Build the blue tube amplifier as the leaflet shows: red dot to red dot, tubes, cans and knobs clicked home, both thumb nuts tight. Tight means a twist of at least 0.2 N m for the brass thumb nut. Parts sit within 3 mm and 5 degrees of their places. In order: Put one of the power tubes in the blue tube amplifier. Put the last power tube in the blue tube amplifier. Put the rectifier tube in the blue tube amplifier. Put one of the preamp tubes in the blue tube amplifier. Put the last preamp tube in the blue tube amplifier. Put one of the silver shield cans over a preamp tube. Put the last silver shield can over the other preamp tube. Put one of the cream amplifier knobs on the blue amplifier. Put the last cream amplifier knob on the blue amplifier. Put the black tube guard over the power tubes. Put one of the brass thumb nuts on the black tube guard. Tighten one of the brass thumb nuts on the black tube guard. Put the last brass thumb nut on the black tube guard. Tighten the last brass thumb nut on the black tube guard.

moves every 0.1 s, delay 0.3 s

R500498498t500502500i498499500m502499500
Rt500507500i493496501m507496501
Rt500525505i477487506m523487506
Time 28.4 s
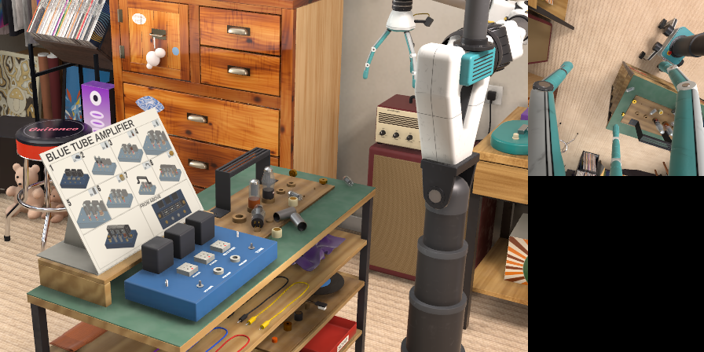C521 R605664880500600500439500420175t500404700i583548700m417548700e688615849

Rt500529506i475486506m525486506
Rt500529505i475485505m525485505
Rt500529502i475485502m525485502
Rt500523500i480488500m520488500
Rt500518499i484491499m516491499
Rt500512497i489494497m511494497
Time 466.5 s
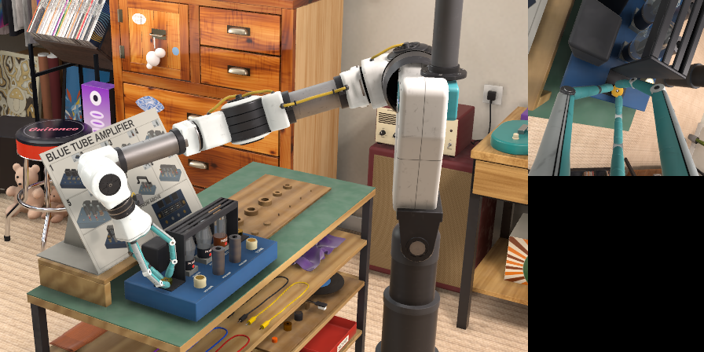C521 R448726675538590520576482437017t500487698i514497698m489513699e494644709

R503501498500500500500t500499500i500501500m499500500
Rt500499500i501501500m498500500
R503500499500499500500t500499500i502502500m497501500
R502500499499499500500t500499500i502503501m497501500
R502500499499498500500t500495500i506508501m494502500
Rt500492501i508512502m494500500
R502500499499495499500t500492501i508513502m495498500
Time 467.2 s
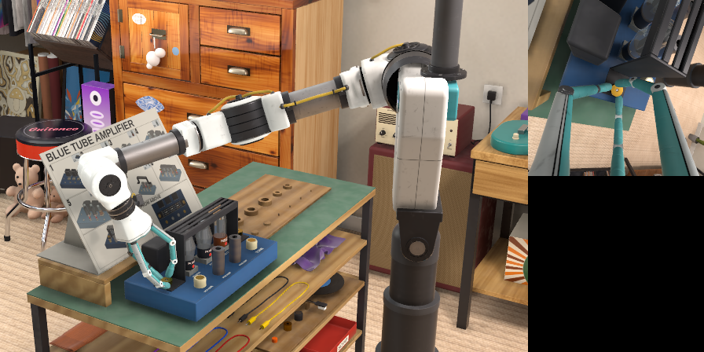C521 R448726674538590520576482438021t500484698i515496697m488514699e494644709

R503499497498476499500t500496501i502509501m496497500
R504499496498454498500t500496501i498504500
R505500494498436498500i497501500m499499500
R507500494499428498500t500498501m501499500
R509500496499425496500t500505499i493496498m509496498e500496522
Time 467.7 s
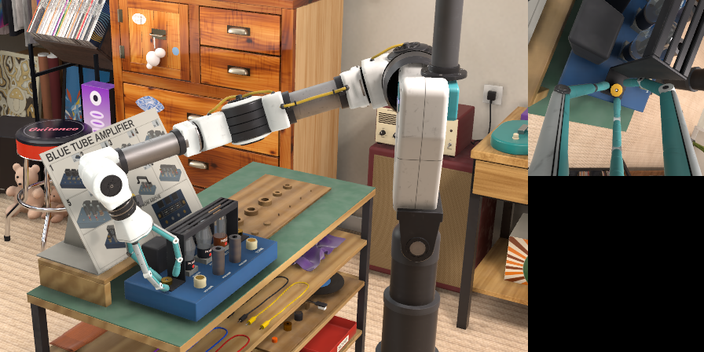C521 R448726674535590524584481449034t500478698i523511699m480512699e493644709

R509501499499428495500t500511497i486492496m515493496
R507501499499447495500t500499501i501501501m498502501
R504499500500470497500t500494502i506504502m494504502
Rt500492502i510504503m493506502
Rt500497500i505502501m495503501
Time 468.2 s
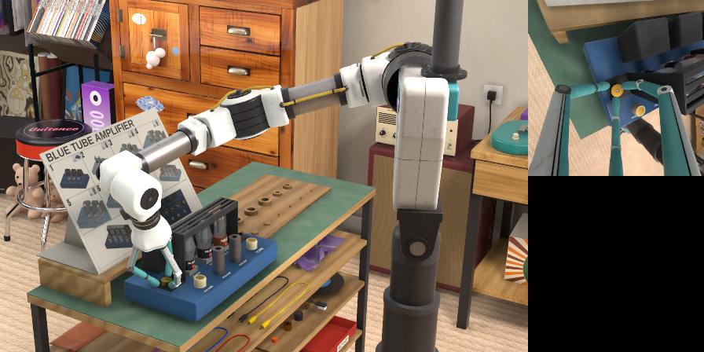C521 R448727674508591542592477531022t500482698i514508697m485508698e493642715

Rt500499500i501500500
hold
Rt500502500i497498500m500500501
R501500499t500508500i492496500m506496501
R501501499500501500500t500502500i497498499m502498500
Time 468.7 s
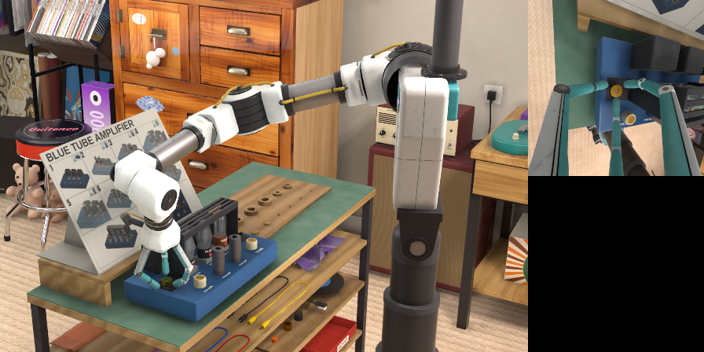C521 R449726674500590543581475554034t500476699i521512700m481512699e493641718

Rt500512497i485492495m515490495
R501501499500502500500t500523491i472484487m527483487
R501500499t500531488i464479482m536478482
R501501500500502501500t500526490i469482485m534480483
Rt500526490i468482484m535479482
R501500499500505501500m536479482
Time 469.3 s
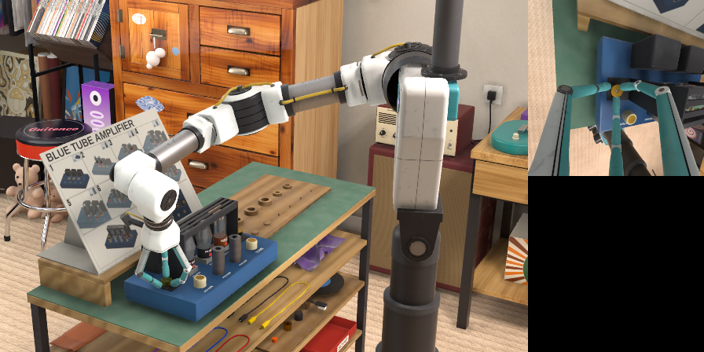C521 R449727674500591543581475553017t500485698i512507697m486508698e493641718

R499500499500524502500i467481484
R496500500501546503500i467482484
R494500501501564503500
R494501503501572502500i464485483m533476481
R495501505502575503500t500523491i462488483m530471481
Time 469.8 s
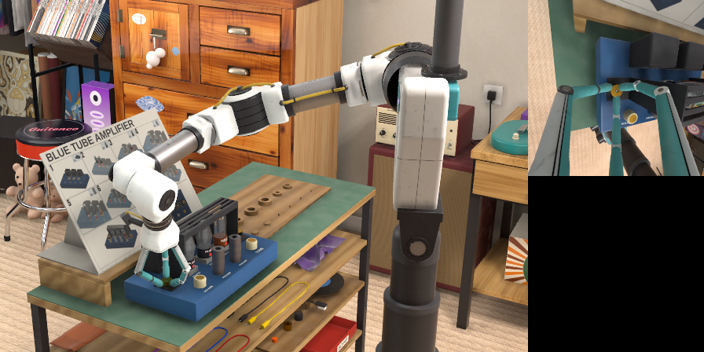C521 R449726674504590542588476541016t500485697i513505697m488510698e493642715

R497501506504572503500i459493482m524468482
R500501506504553503500t500524491i461489483m521472485
R502500505503531501500
hold
R505500503t500522492m512471488
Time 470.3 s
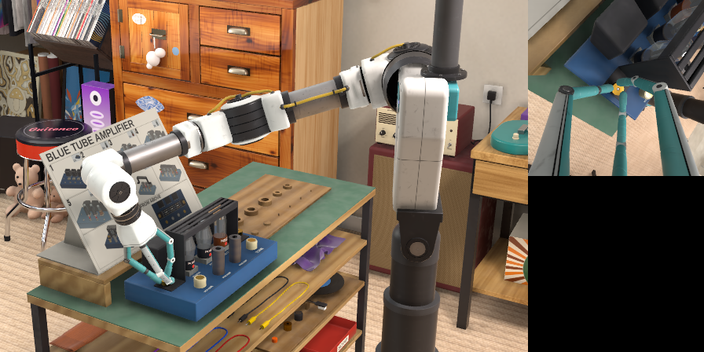C521 R447727674535590525586481452019t500488696i519497698m503516696e493644708

hold
Ri458495483m510471488
R506499503500501500500t500517494i471490488m512483490
Rt500506498i489499497m503492497
Rt500499500i500501500m499500500
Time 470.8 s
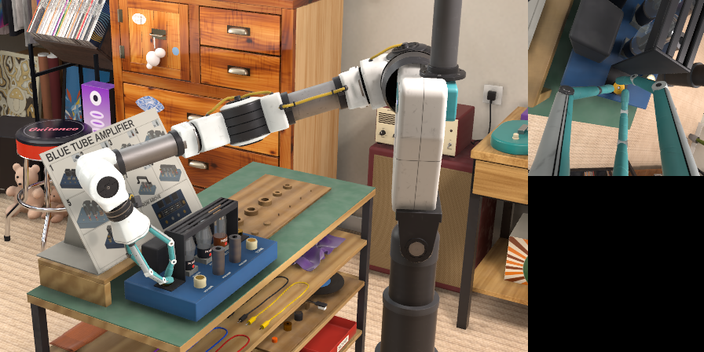C521 R447727673538590520576482437020t500489695i520494697m508516695e494644708

R506499504t500499500i501501500m498501500
Rt500498500i502502500m497502500
Ri503503500m497502500
Rt500495501i504506501m491502502
Rt500489502i503511502m479501504
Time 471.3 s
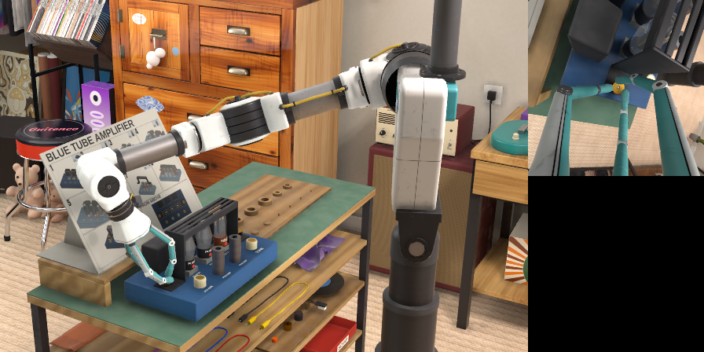C521 R447727674538590520575483437024t500485696i521494697m507517694e494644709

Rt500485503i500513502m477498504
Rt500491502i500512501m479497503
Rt500492503i499507501m489496502
Rt500493502
Rt500493502
